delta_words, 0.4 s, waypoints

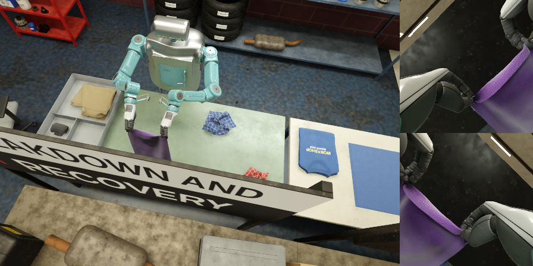R -317 1145 614, -5 89 -46, -9 -46 -88, 0, tips 14 44 121, 20 58 125, 4 56 124. L -135 1145 580, -11 89 -44, 21 46 86, 0, tips 15 -43 123, 22 -56 126, 1 -51 124. Base. Camera 1585, 4 89 46, 100 -5 0

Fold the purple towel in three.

R right 6 down 44 away 34 tipaway 3t505526486i500477490m501489495 L right 6 down 43 away 34 tipaway 3t504470484i498526488m503510494 B500500500
